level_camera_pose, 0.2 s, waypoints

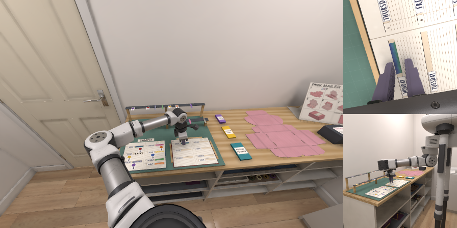R 78 601 462, 16 99 0, 9 -1 -100, 17. Base. Camera 1477, 0 63 78, 100 0 0
R519650365516599500509499400017 B500500500

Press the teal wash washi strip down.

R519654363502600496508496400017
